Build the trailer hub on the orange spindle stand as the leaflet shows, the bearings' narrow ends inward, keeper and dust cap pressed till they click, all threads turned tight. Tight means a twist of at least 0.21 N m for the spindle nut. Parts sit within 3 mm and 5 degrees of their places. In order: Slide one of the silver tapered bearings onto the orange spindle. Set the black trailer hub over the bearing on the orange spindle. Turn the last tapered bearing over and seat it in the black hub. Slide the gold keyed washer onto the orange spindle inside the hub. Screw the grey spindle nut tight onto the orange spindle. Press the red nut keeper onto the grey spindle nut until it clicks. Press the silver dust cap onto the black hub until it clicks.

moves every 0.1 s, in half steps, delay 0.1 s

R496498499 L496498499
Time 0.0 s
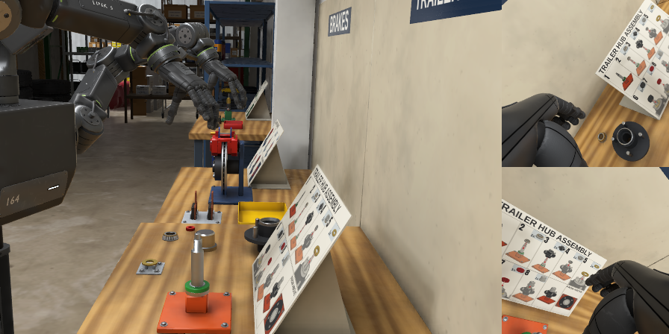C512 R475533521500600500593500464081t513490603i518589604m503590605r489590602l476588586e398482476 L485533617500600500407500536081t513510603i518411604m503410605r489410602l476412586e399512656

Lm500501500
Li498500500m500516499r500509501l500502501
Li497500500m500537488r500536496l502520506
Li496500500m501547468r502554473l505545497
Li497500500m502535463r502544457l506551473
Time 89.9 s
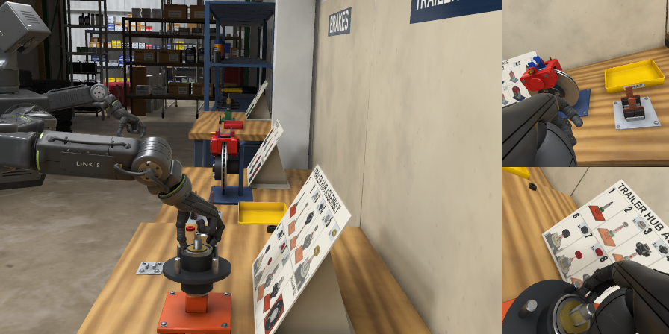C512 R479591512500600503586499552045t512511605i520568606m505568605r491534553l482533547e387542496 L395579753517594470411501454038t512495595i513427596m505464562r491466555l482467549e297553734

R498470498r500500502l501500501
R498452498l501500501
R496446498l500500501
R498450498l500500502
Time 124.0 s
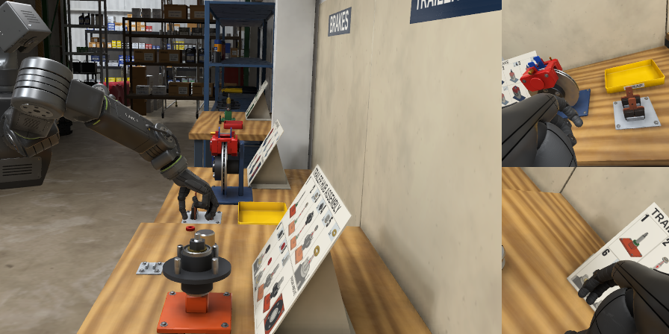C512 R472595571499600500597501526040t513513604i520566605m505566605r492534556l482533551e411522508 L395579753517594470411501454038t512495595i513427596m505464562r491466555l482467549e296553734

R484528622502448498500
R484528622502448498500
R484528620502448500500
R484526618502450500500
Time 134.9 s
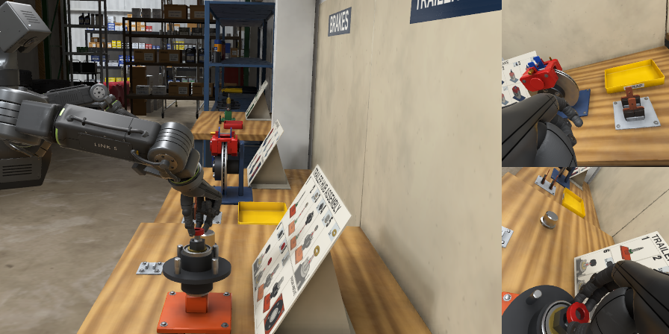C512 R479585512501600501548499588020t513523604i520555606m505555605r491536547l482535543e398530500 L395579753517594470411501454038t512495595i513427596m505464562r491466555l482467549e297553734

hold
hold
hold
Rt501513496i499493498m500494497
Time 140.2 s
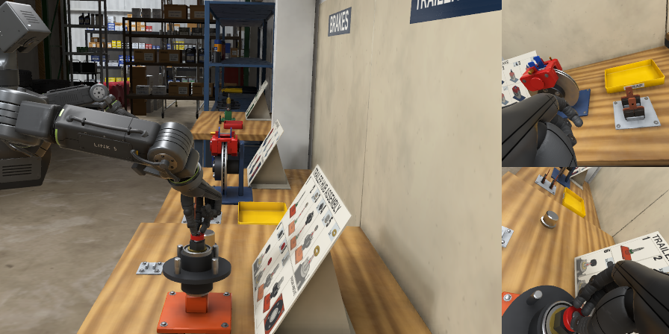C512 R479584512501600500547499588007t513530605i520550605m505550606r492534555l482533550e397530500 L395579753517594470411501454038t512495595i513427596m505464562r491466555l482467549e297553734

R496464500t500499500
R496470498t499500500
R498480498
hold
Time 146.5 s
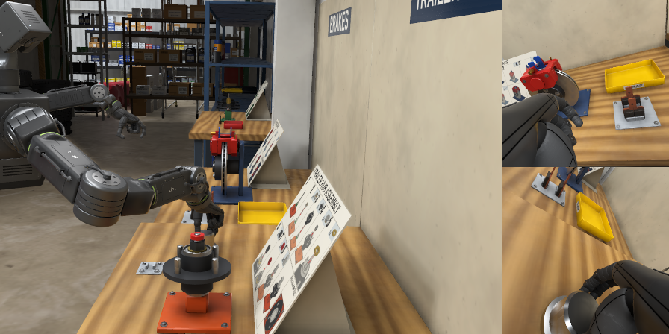C512 R475621607500600500548500588046t513508605i520566605m505567605r492534555l482533549e429572521 L395579753517594470411501454038t512495595i513427596m505464562r491466555l482467549e296553734

Rt502524496i499486498m500487497l501500498
Rr500500498l501501498
Rr500500498
Rm499488497r500500498l500500498
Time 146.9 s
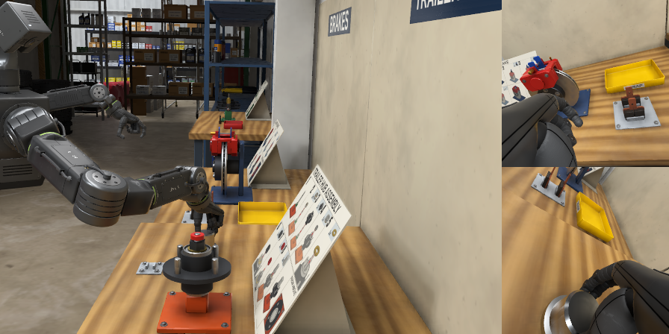C512 R475621607500600500548500588044t513508605i520565606m506566605r492534551l482534546e429573521 L395579753517594470411501454038t512495595i513427596m505464562r491466555l482467549e296553734

hold
Rt501525496r500500498l500500498
R498496498
R498486498
R500472496r500501498l500501499
R500446482500502500500
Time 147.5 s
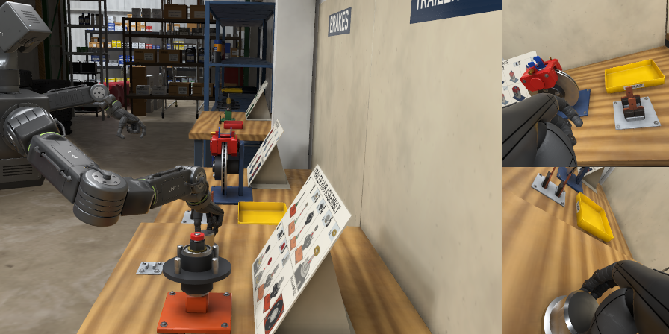C512 R475620607500600500548500588044t512509605i520565606m505566605r492534549l482534544e429572521 L395579753517594470411501454038t512495595i513427596m505464562r491466555l482467549e296553734

R500422462500504500500
R501404436500506500500
R501396415500508500500
R502392403500508500500t502525496r499501499
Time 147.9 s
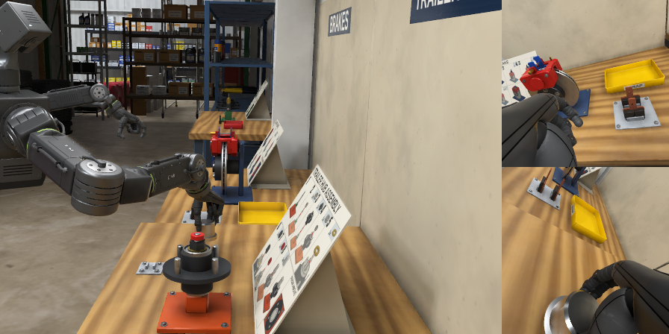C512 R475608601500600500550500587044t512509605i520565606m505566605r492535548l482535543e426559514 L395580753517594470411501454038t512495595i513427596m505464562r491466555l482467549e296553734

R502392399500508502500e441336452
R504390399500510500500e432348465
R504390397500510500500e425370474
R505390395500510500500
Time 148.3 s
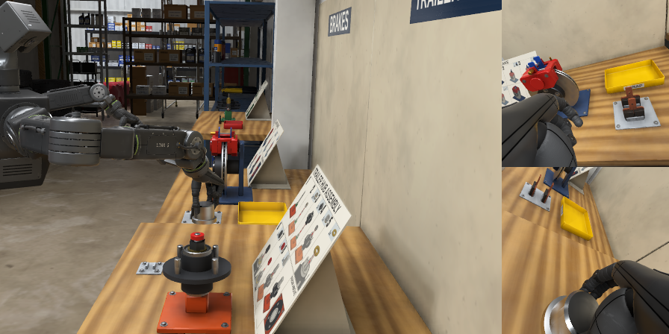C512 R476592585500600500554500584044t512509605i520565606m505566605r491535547l482535543e416534508 L395579753517594470411501454038t512495595i513427596m505464562r491466555l482467549e296553734

R505394391500510502500
R504404383502510502500
R503416375502512500500
R504434367500512500500
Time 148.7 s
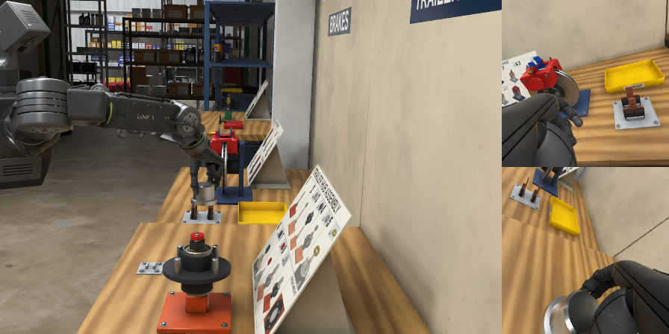C512 R477576568500600500558500581044t512509605i520565606m505566605r491535547l482535543e404523504 L395579753517594470411501454038t512495595i513427596m505464562r491466555l482467549e296553734

R504454359500510500500
R505478353500510502500
R505498351500510500500
R505514351498510500500
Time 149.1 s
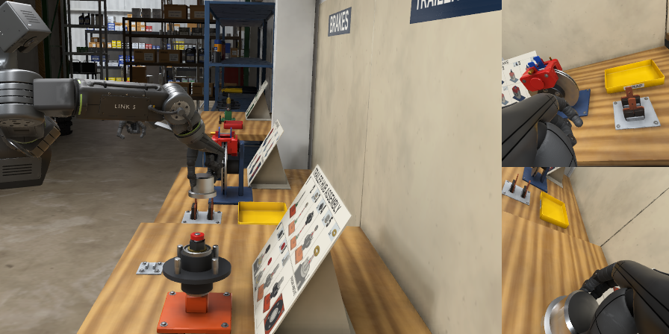C512 R478569546500600501563499578044t512509605i520565606m505566605r491535547l482535543e395523501 L395579753517594470411501454038t512495595i513427596m505464562r491466555l482467549e296553734

R505522353498510500500
R504526359498510500500
R503526373498508500500e495516494
R502522399498506500500
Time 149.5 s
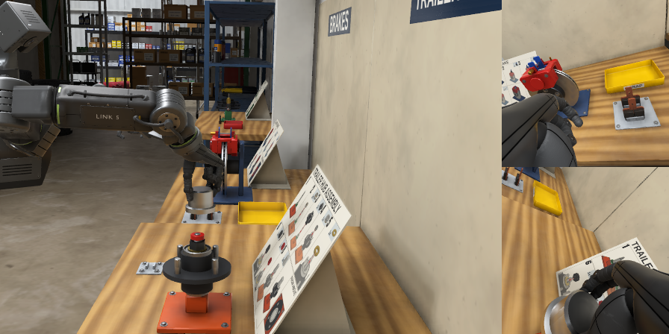C512 R479572524500600501567499574044t512509605i520565606m505566605r491535547l482535543e392526500 L395579753517594470411501454038t512495595i513427596m505464562r491466555l482467549e297553734

R501514428498504500500
R500508458
R498504478
hold
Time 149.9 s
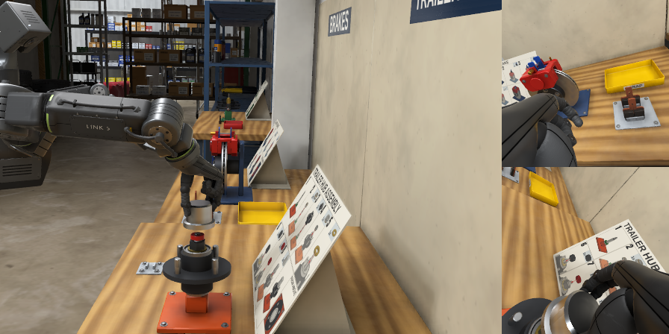C512 R480574513500600501569499573044t512509605i520565606m505566605r491535547l482535543e392527499 L395579753517594470411501454038t512495595i513427596m505464562r491466555l482467549e297553734

hold
hold
hold
R496506500
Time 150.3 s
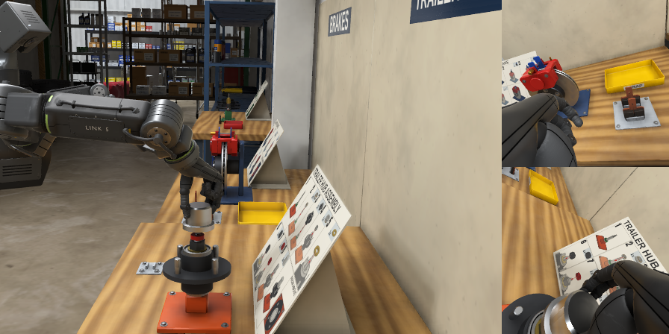C512 R480575512500600500569500573044t512509605i520565606m505566605r491535547l482535543e392527499 L395579753517594470411501454038t512495595i513427596m505464562r491466555l482467549e297553734

R494516499502500502500
R494532499
R494544499
R496548500
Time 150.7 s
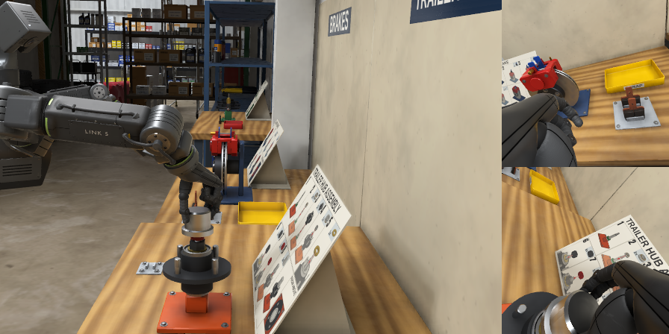C512 R479578512499600501569500573044t512509605i520565606m505566605r491535547l482535543e392528499 L395579753517594470411501454038t512495595i513427596m505464562r491466555l482467549e297553734

R496546500
R498538500
R498528500
R498516500
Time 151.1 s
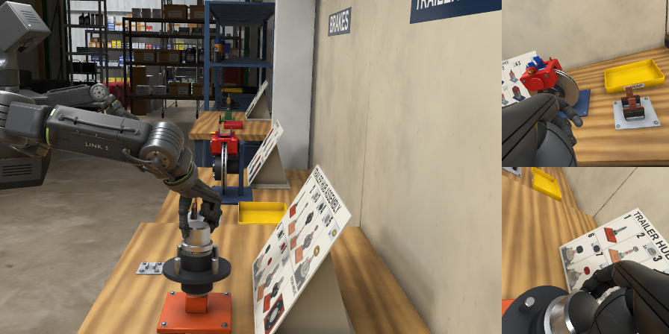C512 R479586512499600501569500573044t512509605i520565606m505566605r491535547l482535543e393531499 L395579753517594470411501454038t512495595i513427596m505464562r491466555l482467549e297553734

hold
hold
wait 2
Rt503525496i498487497m501489497r500501500
hold
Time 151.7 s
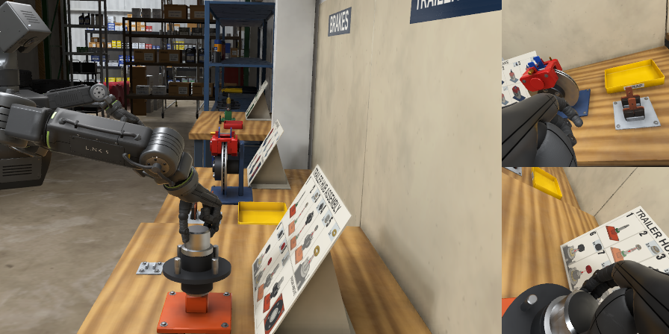C512 R479587512499600501569500573044t512509605i520565606m505566605r491535547l482535543e393531499 L395579753517594470411501454038t512495595i513427596m505464562r491466555l482467549e297553734

hold
R496498500
hold
hold
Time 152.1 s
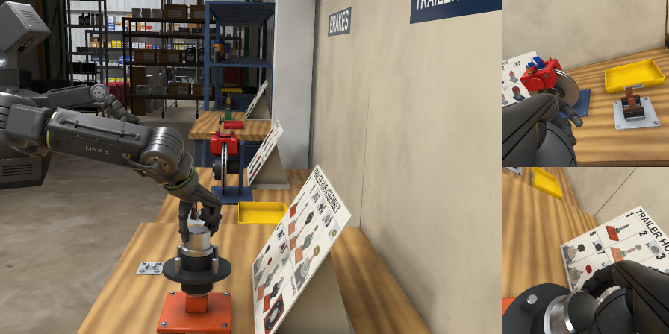C512 R479587512499600501569500573044t513508605i520565605m506565605r491536547l482535543e393531499 L395579753517594470411501454038t512495595i513427596m505464562r491466555l482467549e297553734

hold
R498502500
R498506500
R498510500
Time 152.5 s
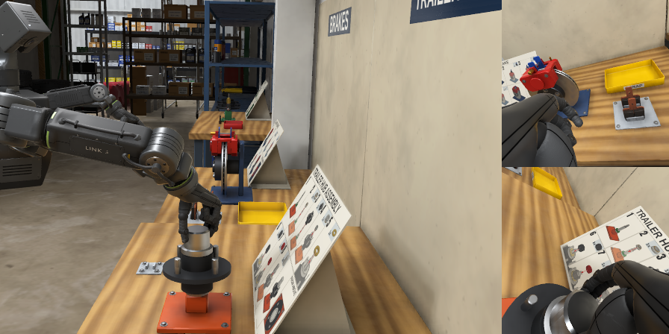C512 R479587512499600501569500573044t513508605i520565605m506565605r491536547l482535543e393531499 L395579753517594470411501454038t512495595i513427596m505464562r491466555l482467549e297553734

R498512500
R498512500
hold
R498506500
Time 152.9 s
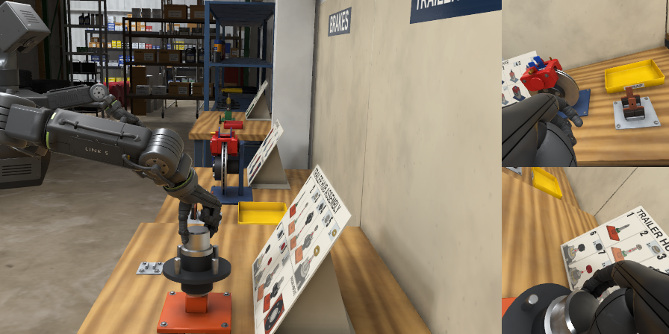C512 R479587512500600501569500573044t513508605i519565605m506565605r491536547l482535543e393531499 L395579753517594470411501454038t512495595i513427596m505464562r491466555l482467549e297553734

R498502498
R498498498
R498496498
R498492500
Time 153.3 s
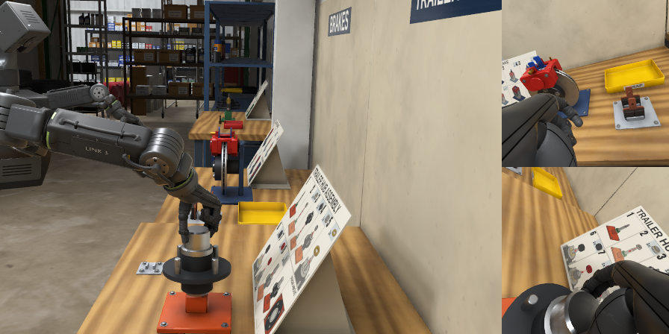C512 R479587512499600501569500573044t513508605i519565605m506565605r491536547l482535543e393531499 L395580753517594470411501454038t512495595i513427596m505464562r491466555l482467549e297553734

R498490500
R498490500
R496492500
hold
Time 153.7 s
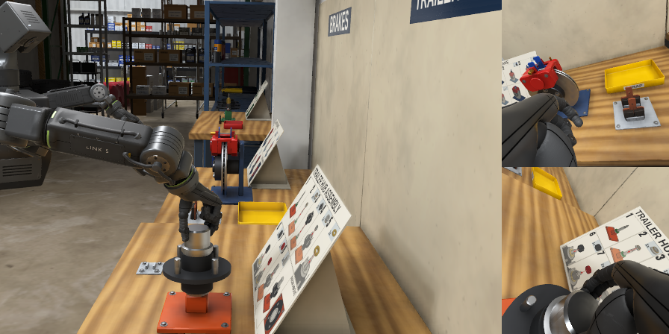C512 R479586512499600501569500573044t513508605i519565605m506565605r491536547l482535543e393531499 L395579753517594470411501454038t512495595i513427596m505464562r491466555l482467549e297553734

hold
hold
R498506500t502530493i499485497m499487496
R498514500t504543486i498479495m499481494
R498520500t504544485i498478494m499480493
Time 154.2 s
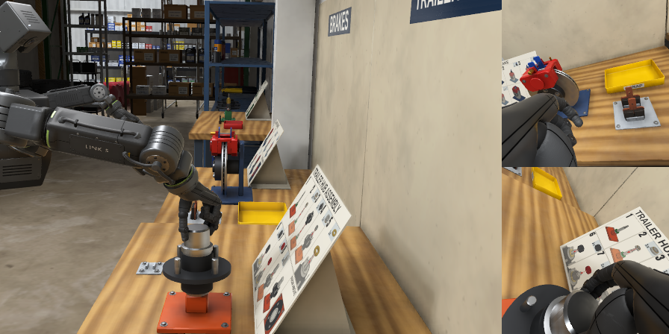C512 R479587512499600501569500573044t513509605i520565605m505565605r491536547l482535543e393531499 L395579753517594470411501454038t512495595i513427596m505464562r491466555l482467549e297553734

R498518500t504544484i498476494m499479493
R498516500
hold
R498508498
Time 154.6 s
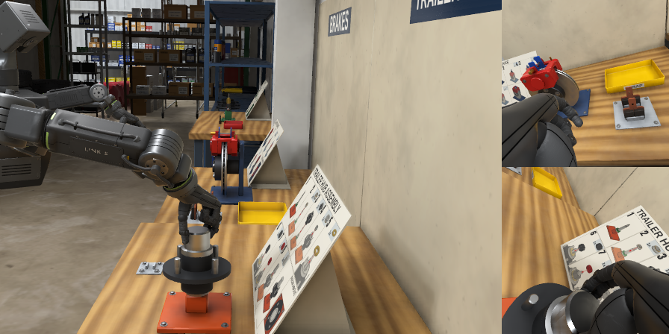C512 R479588512500600501569499572043t512509604i520565605m504565605r491536547l482535543e393531499 L395579753517594470411501454038t512495595i513427596m505464562r491466555l482467549e297553734

R498502500
R498498500
R498494500
R498490500
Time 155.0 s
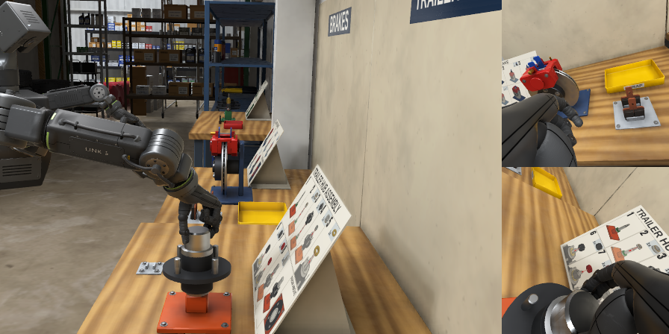C512 R479587512499600501569500572043t512509604i520565605m504565605r491536547l482535543e393531499 L395579753517594470411501454038t512495595i513427596m505464562r491466555l482467549e297553734

R498486500
hold
hold
L496500500500500500500
hold
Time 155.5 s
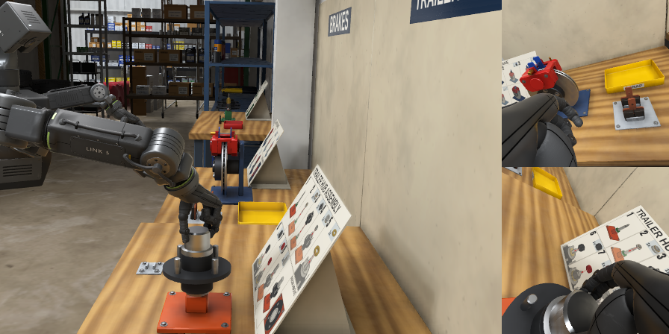C512 R479587512499600501569500573043t513509604i520565606m504565605r491536547l482535543e393531499 L395579752516594470411501454038t512495595i513427596m505464562r491466555l482467549e297553734

L496500502
hold
Rt502535491i497482496m500484495
R496494502t500512499i499494499m500494499
R496496500t500499500i500501500m500501500
R496488500t500499500i501501500m500501500
R496476500t500499500i500502500m500502500 L496500500
R496456500t500499500i500502500m500502500e498482504
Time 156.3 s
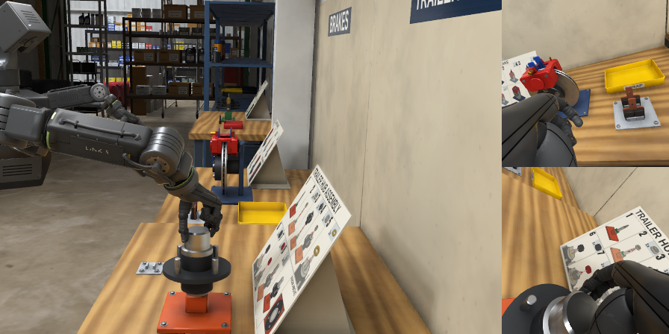C512 R479586512499600501569499573048t513506604i520567606m504566606r491536547l482535543e393531499 L395579753516594470411501454038t512495595i513427596m505464562r491466555l482467549e297553734

R498440498t500495499i500505499m500505499r500499501l500500501
R498438498t500493499i500510499m500510499r500500503l500499503
R498448500t500493500i500511500m501511500r500500504
R498466500t500497500i500507500m501507500r500497504l501498503
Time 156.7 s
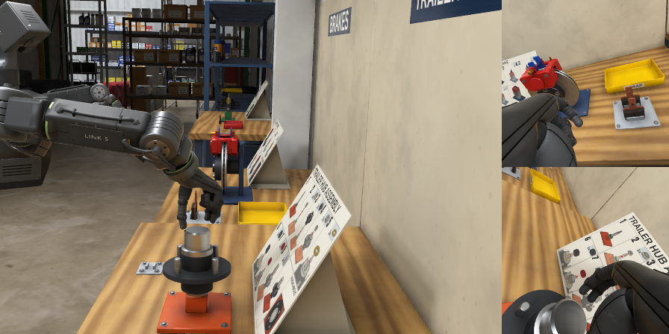C512 R479577512499600501569500573061t513501604i520574605m504574605r491536549l482534545e392528499 L395579753516594470411501454038t512495595i513427596m505464562r491466555l482467549e297553734

Rr500498503l501499503
Rt500501500r500499504l501499502
hold
Rl500500502
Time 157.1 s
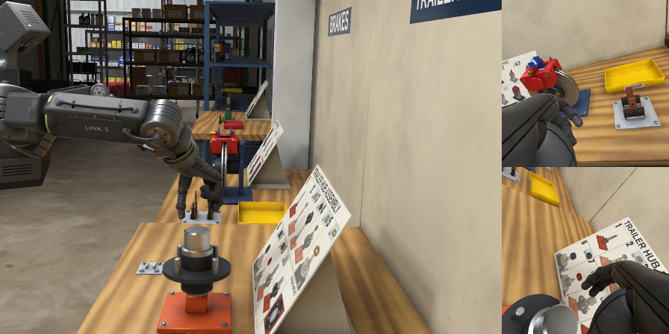C512 R479574512499600501569500573067t513499604i520579605m505579605r491534554l482533548e392527499 L395579753516594470411501454038t512495595i513427596m505464562r491466555l482467549e297553734

Rr500500501
R496498500
R497494510
R496490524t500501500
R497482553
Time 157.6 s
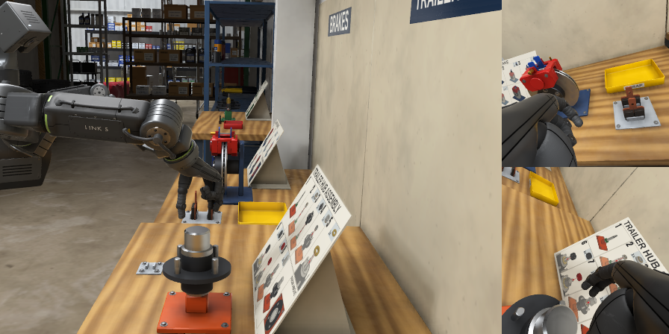C512 R479574513499600501569500573067t513499604i520579605m505579605r491534555l482533550e392527500 L395579753516594470411501454038t512495595i513427596m505464562r491466555l482467549e297553734

R498474579
R499466605
R498462619
R498462621
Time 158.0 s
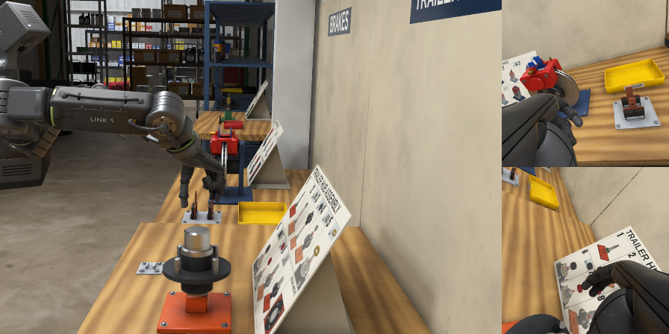C512 R479570525499600501569500573066t513500604i520579605m505579605r491534555l482533550e392524501 L395579753516594470411501454038t512495595i513427596m505464562r491466555l482467549e297553734

R497464613e518472514
R497472589
R496480563
R498488536
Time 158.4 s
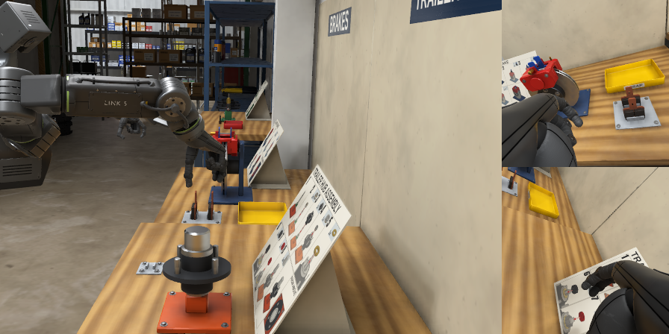C512 R479565541499600500569500573066t513500604i520579605m505579605r491534555l482533550e394521502 L395579753516594470411501454038t512495595i513427596m505464562r491466555l482467549e297553734

hold
hold
hold
R498498500
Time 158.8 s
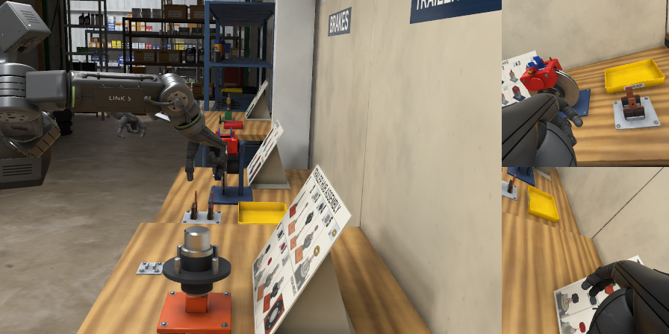C512 R479564545499600501569500573066t513500604i520579605m505579605r491534555l482533550e395520503 L395579753516594470411501454038t512495595i513427596m505464562r491466555l482467549e297553734

hold
hold
hold
hold
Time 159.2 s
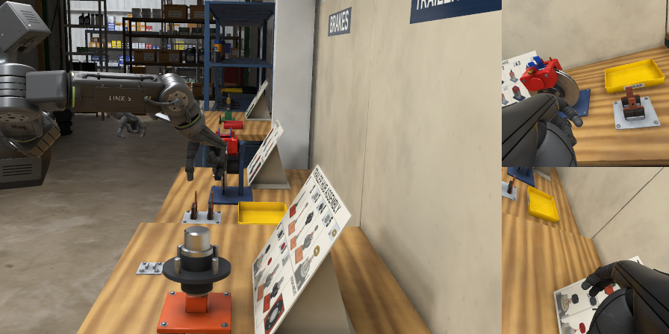C512 R479564546499600501569500573066t513500604i520579605m505579605r491534555l482533550e395520503 L395579753517594470411501454038t512495595i513427596m505464562r491466555l482467549e297553734

hold
hold
hold
hold
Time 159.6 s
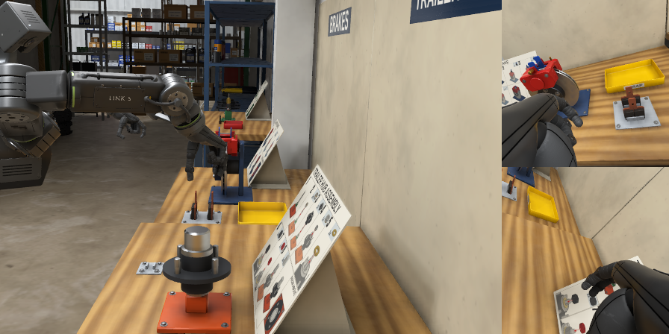C512 R479564546499600501569500573066t513500604i520579605m505579605r491534555l482533550e395520503 L395579753517594470411501454038t512495595i513427596m505464562r491466555l482467549e297553734

done
